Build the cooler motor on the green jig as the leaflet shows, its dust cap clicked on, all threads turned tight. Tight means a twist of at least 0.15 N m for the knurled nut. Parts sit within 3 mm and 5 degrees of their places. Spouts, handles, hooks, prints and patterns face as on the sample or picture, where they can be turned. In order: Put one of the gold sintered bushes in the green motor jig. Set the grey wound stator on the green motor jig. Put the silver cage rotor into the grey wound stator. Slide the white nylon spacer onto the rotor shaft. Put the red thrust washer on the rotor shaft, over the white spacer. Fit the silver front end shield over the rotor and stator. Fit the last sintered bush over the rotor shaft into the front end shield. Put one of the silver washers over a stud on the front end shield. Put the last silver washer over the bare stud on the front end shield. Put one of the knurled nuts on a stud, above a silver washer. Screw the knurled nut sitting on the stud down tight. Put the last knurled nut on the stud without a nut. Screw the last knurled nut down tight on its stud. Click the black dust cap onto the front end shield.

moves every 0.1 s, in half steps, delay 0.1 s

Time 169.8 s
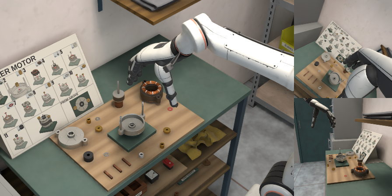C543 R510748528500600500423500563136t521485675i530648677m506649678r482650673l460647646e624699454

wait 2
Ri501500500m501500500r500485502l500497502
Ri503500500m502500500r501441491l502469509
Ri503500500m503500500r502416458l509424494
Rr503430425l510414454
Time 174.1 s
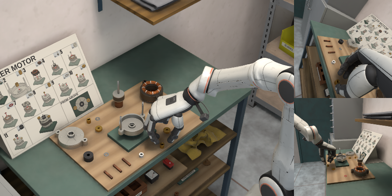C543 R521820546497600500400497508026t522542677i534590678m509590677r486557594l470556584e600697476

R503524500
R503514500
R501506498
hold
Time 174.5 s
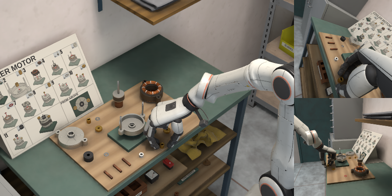C543 R522826546497600500400497508026t522542677i534590678m509590677r486557594l470556584e598698479

hold
hold
R500502500
R500504500
Ri500501501
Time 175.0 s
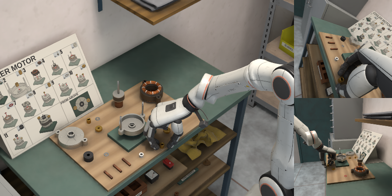C543 R521826546496600500400496508026t522542677i534589677m509590677r486557594l470556584e598698479

R503502500500498500500
Ri500502501
R500504500500500500500
R500504500i500502501
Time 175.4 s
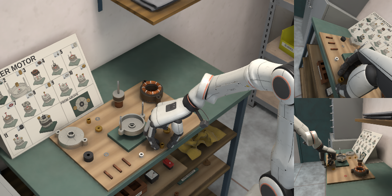C543 R521826546496600500400496507026t522542677i534589678m509590677r486557594l470556584e598698480

Ri500503501
Ri500504501
R502500501
R502498501
R499498502i500504501
R500498500
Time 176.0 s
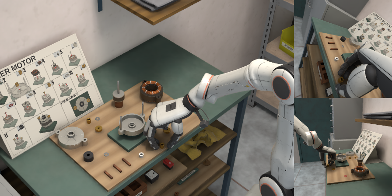C543 R521826546496600500400496507026t522542677i533590678m509590677r486557594l470556584e598698480

hold
Ri501500500
Rt500503500i501496499m500498500
Rt500505500i500492499m500496500
Rt500505500
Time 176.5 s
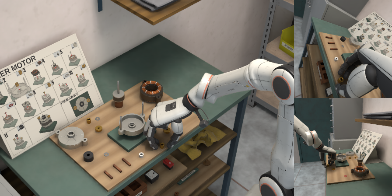C543 R521826546496600500400496507027t522542677i534592679m509590677r486557594l470556584e598698480

Rt500505500i500495500m500496500
R500498500t500499500i500495500m500496500
Ri500495500m500496500
Ri500495500m500496500
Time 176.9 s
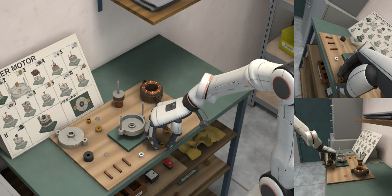C543 R521826546496600500400496507016t522546677i534583678m509584678r486557594l470556584e598698480

Rt499502500i500499500m500501501
Rt500507498i499499499m500500499r500500499l500500499
Rt500502500i500499500m500498500r499500500l501500500
Rt500504499i500498500m500498500
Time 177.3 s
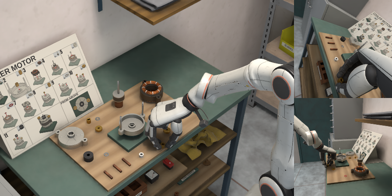C543 R521826546496600500400496507014t522546677i534579678m509582678r486557594l470556584e598698480

Rt500505499i500497499m500497499r500501497l501501497
Rt500505499m500498499r500500496l501500496
Rt500502500i500498500m500499500r500500496
Rr500500496l500501497
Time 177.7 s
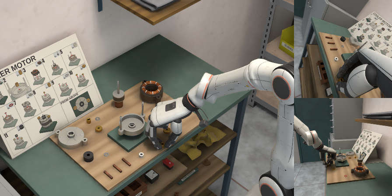C543 R521826546496600500400496507007t521550676i534578677m509580677r486557591l470556582e598698480

Rt500502500l500501497
Rt501504499i499498499m500499499r500501497l500501497
Rr500501497l500501498
R501494498t501505499i499496499m500497499l500501498
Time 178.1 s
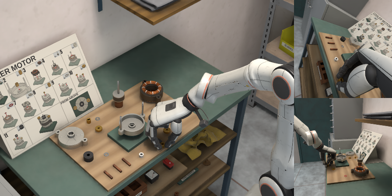C543 R521826546496600500400496507007t521550677i534577678m509580678r486557587l470557578e598698480

R500484500r500502498
R500472500r499502498
R498460503l501500499
R488444508
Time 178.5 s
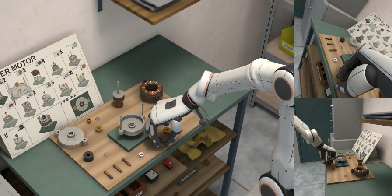C543 R521822546496600500400496507006t521550677i534577678m509579677r486559584l469558576e599697478

R473434514498498499500
R455434525500496500500
R443446534500494500500t501507498r500501499l500500499
R432460541500492500500r500501498l500501498
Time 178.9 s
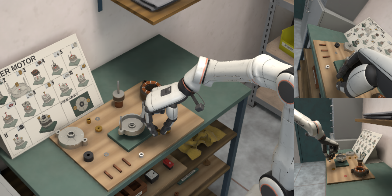C543 R515809550496600500400496506006t522550677i534577678m509579677r485560583l469558575e600697476

R431478539500494500500r500501497
R436494536499496502500m500497499
R445502531500496503500i499496498l500500499
R463510521500496503500
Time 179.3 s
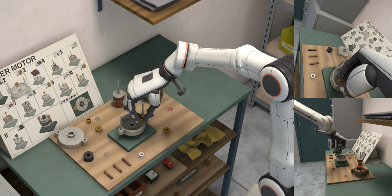C543 R500804558497600499400497501006t522551676i534577678m509579677r486561581l469559573e591700486

R476514514
R489516507
R496516502
R500512500
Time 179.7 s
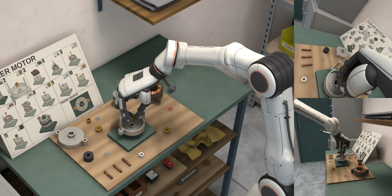C543 R494807562497600499400497499006t522551676i534577678m509579677r486560580l468559573e586703492

R503508500502500501500t500505499i500497500m500499500l501500501
Rr500500501
R501500498i499497499m500498499r500499502l501499502
hold
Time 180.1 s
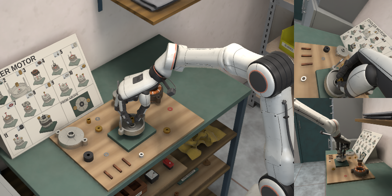C543 R494809562496600500400496499006t521551677i534577679m509579678r486560581l469559573e586703493

Rt501504499r500500502l501499502
Rr500500501
Rt501505498
R504496498
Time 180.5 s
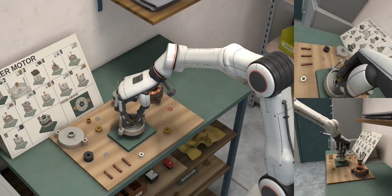C543 R494809562496600500400496499006t522550677i534577678m509579678r486560583l469558575e586703493

hold
hold
hold
R501508498499500502500
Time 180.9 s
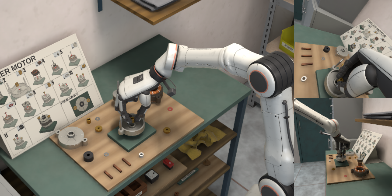C543 R494809562496600500400496499006t522550676i534577678m509579678r486560583l469558576e586703492

R500516497499500504500
R500516497
R501508498
R501504498
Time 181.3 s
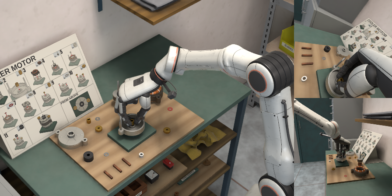C543 R494812561494600499400494499006t522550676i534577678m509579678r486560583l469558576e586703493

R500502500
R501500498500508500500
R502500497500516500500
R502498497500520500500
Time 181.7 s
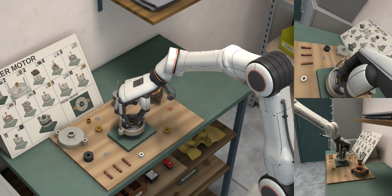C543 R493813561494600499400494501006t522550676i534577678m509579677r486560583l469558576e586703493

R503498500502520501500t500506499r500500499l501501499
R503500500502520501500t501507498i499496499m500497499r500501498
R503500500500518500500r500501497l500501498
R500500500501518498500l500501498
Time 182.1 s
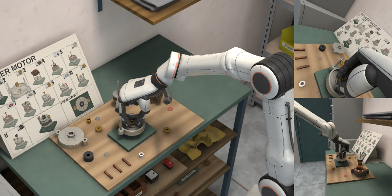C543 R494813561494600500402494517006t522551676i534577678m509579677r486560583l470558575e588702489

R498500499501520498500r499501498
R500500497502520501500
R501500498502520501500
R502500497500520500500
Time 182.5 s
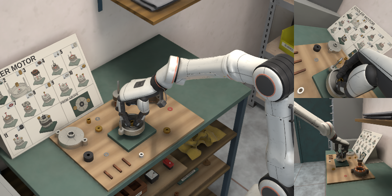C543 R493813561494600501405494531006t522550676i533577678m509578677r485561580l469559573e589701486

R503500500500518500500
R501500498500518500500
R501500498501518498500
R500500500501512498500
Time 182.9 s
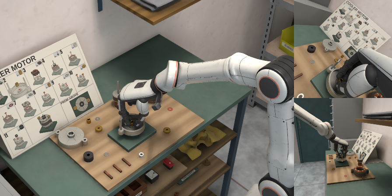C543 R493813561494600501411494545006t522550676i533577678m509578677r485561580l469559573e590700484

hold
hold
Rt500505499i500497499m500499500r500500499
Rt500502500i500499500
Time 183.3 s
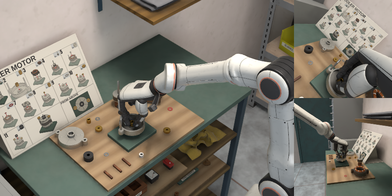C543 R493813561495600502413494549006t522550676i533577678m509578677r485561580l469559573e590699483

Rt500499500i500501500m500501500r499500500
Rt500499500i499502500m500502500r500500501
Rt500499500i500502500m500503500r500500501
Rt500498500i500503500m500504501r500501500
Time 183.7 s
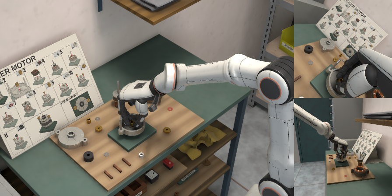C543 R493813561495600502413494549008t522549677i534578678m509578677r485561580l469559573e590700483

Rt500496500i500504500m500505501r500500499
hold
Rt500500499m500504500
Rt500502500i500504500m500502500r500498505l500500503
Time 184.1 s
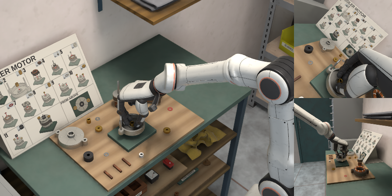C543 R493813561495600502413494549016t522545677i533582678m509583678r486561580l469559573e590700483

Rr500499506l500499505
Rr500499504l500498504
Rm500501500r500496506l501497507
Rr500497506
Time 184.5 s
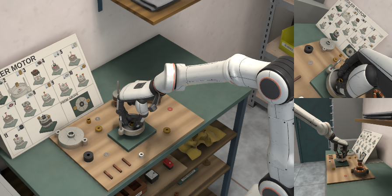C543 R493813561495600502413494549017t522547677i533585678m509585678r486559585l469558577e590700483

Rr500498505l501500504
R502500497t499498500i500503500m500503501r500500503l501500504
R502492497t499492500i500508500m500508501r500501502l501500504
R504480498t500487500i500513500m500513500r500501502
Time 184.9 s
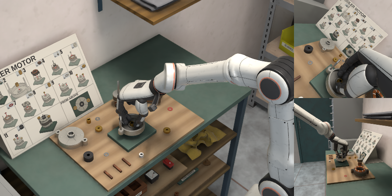C543 R493813561495600503413495549018t522547677i533586678m509586678r486556592l469556582e590699483

R503464500t500483500i500516500m500516500l501499502
R500450500t500482500i500517500m500517500l500499500
R500434500t500482500i500517500m500518500
R503426500t500482500i500517500m500517500l500500499
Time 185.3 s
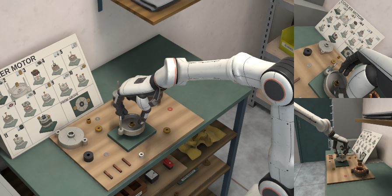C543 R493806561495600502413494549055t521529677i533605678m509605678r486557594l470555586e593699480

R503418502500502500500t500482500i500517500m500517500
R502416507500506500500t500484500i500516500m500516500
R506426518498518499500
R512444530498530499500
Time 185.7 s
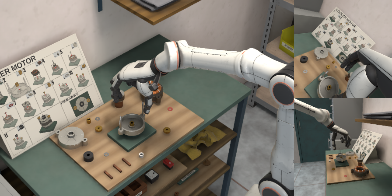C543 R494789562494600503414494551099t521506677i533627679m509627678r486557594l469555585e597697476

R513464538500536500500
R513482538500536500500
R515496540498536499500
R515500540500536497500
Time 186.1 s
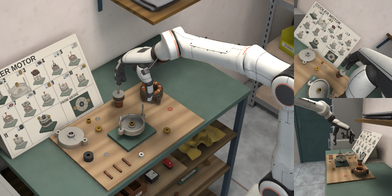C543 R496780568495600502427495568109t521501677i533631679m509632678r486557594l469555585e597697475

R516506538501538498500
R513510538501538498500
R513512538501538498500
R513516538501538498500
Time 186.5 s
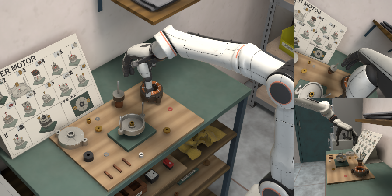C543 R499781578496600502452496588109t521501677i533631678m509632678r486557594l469555585e594698478

R514518537501536498500
R514520537500536497500
R514520537498536499500
R514522537500536500500
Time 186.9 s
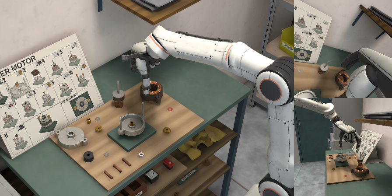C543 R502784586497600502479497598109t521501677i533631678m509632678r486557594l469555585e589700483

R515524535501534498500
R512524533500532497500
R512524533500532497500
R514524534501534498500
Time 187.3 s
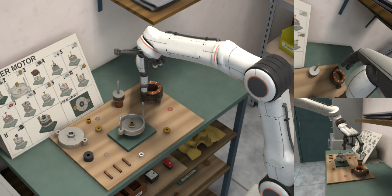C543 R505789594498600502505498600109t521501677i533631678m509632678r486557594l469555585e582703489

R514528537501534498500
R514530537498534499500
R514532537498536499500
R514532534498536499500
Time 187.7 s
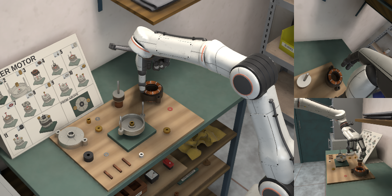C543 R508795602499600501531499595109t521501677i533631678m509632678r486557594l469555585e575708497

R512534533501534498500
R512534533501530498500
R512534530498528499500
R512534527498526499500
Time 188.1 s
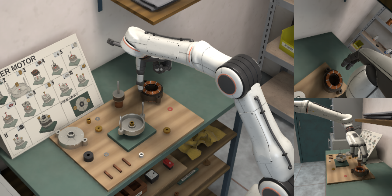C543 R510803610499600501555500584109t521501677i533631678m509632678r486557594l469555585e567716506

R509532520500520500500
R507528513500514500500
R505522509500510500500
R503518505501506498500
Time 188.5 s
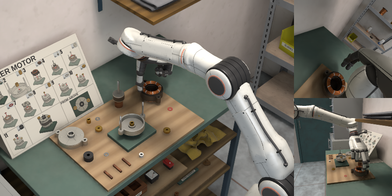C543 R512810615500600500568500574109t521501677i533631678m509632678r486557594l469555585e563723513

R502510501
R501504498
R501500498
hold
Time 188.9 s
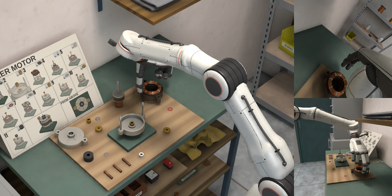C543 R513813616500600500570500572109t521501677i533631678m509632678r486557594l469555585e561725514

hold
R500502497
R501506496
R501514493500502500500
R501520493
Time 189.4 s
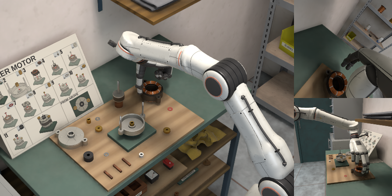C543 R512814615500600500570500572109t521501677i533631678m509632678r486557594l469555585e561725514

R502524494
R502524497
R501518498
R501516498
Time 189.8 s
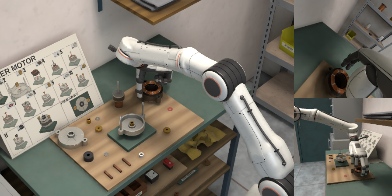C543 R512819614501600500570500571109t521501677i533631678m509632678r486557594l469555585e561726514

R501510498
R501506498
hold
hold
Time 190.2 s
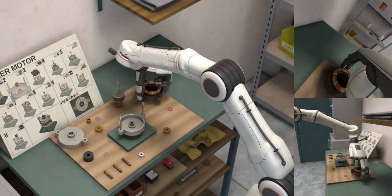C543 R512822614500600500570500571109t521501677i533631678m509632678r486557594l469555585e560727515

hold
Rt500504500i500497500m500495500
hold
Rt500504500m500495500
Rt500504500i500497500m500495500
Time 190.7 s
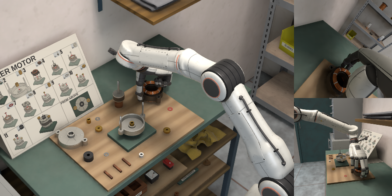C543 R512822614500600500570500571102t521504677i533629678m509628678r486557594l469555585e560727515

Rt500504500m500495500
Rt500504500i500497500m500495500
Rt500504500i500497500m500495500
Rt500504500i500497500m500495500
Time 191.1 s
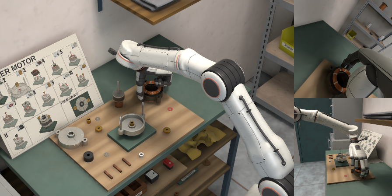C543 R512822614500600500570500571095t521508677i533626678m509622678r486557594l469555585e560727515

Rt500504500i500497500m500495500
Rt500499500i500497500m500500499
Ri500497500m500501500
Ri500497500
Ri500496500
hold
Rt500505500i500499500m500497500l501500499
Rt501515500i500495500m500493499r500501497l501501496
Rt501525498i499490499m500488498r500500496
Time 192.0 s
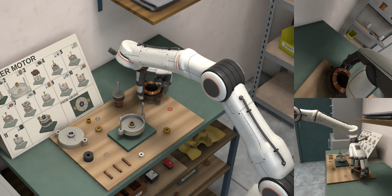C543 R512822614500600500570500571089t521509677i533620678m509620678r486557594l469555585e560727515

Rt501525498i499488499m500488498r500500496l501501496
Rt501526498i499486499m500486498r500500496l501501496
Rr500500496
Rr500501496l500501497
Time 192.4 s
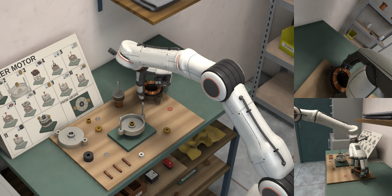C543 R512822614500600500570500571085t521513677i533619678m509619678r486557589l470557580e560727515

R501498498r500501496l500501497
hold
R501494498r500501496l500501497
R501484498
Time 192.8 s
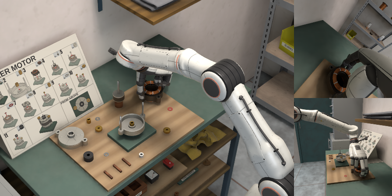C543 R512822614500600500570500571084t521513677i534619678m509618678r486558584l470558576e560727515

R500470497t501526497r499501497l500501497
R500448497502496501500
R497430490502490501500r499502498
R495414481502482501500
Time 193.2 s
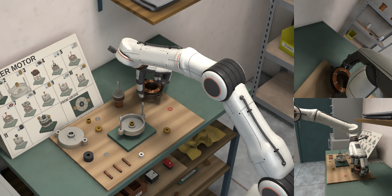C543 R512818614500600500569500572084t521513677i534619678m509618678r486559580l469559573e561725514

R491418473500474500500
R489428469500470500500
R489444466500468500500
R489450466500466500500
